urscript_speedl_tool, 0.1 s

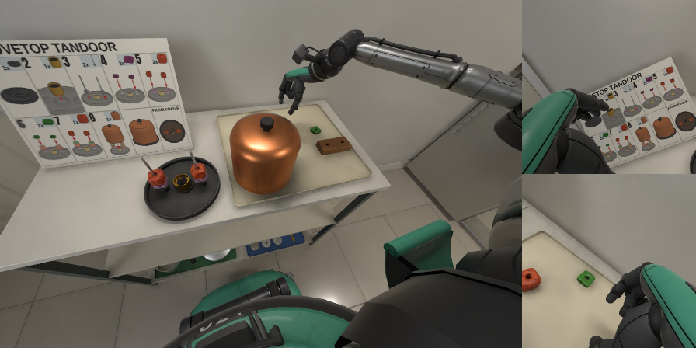R 101 326 509, -16 98 -8, -43 0 90, 29, tips 15 16 124, 15 77 125, 6 44 74, -10 41 66, -22 39 60. L -367 79 131, 12 91 40, 32 35 -88, 96, tips 15 12 123, 21 -106 124, 4 -106 125, -13 -107 122, -28 -104 102. Base. Camera 444, 5 81 58, 100 -6 0

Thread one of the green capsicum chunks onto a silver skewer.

speedl(in_tool([-0.216, -0.112, 0.005, 0.02, -0.04, -0.12]), a=5) # right
rq_move(178) # right
set_thumb([0.000, 0.000, 0.000]) # right
set_index([0.000, 0.000, 0.000]) # right
set_middle([0.000, 0.000, 0.000]) # right
set_ring([0.000, 0.000, 0.000]) # right
set_little([0.000, 0.000, 0.000]) # right
speedl(in_tool([0.000, 0.000, 0.000, 0.00, 0.00, 0.00]), a=5) # left
rq_move(0) # left
set_thumb([0.000, 0.000, 0.000]) # left
set_index([0.000, 0.000, 0.000]) # left
set_middle([0.000, 0.000, 0.000]) # left
set_ring([0.000, 0.000, 0.000]) # left
set_little([0.000, 0.000, 0.000]) # left
set_base([0.000, 0.000, 0.00])
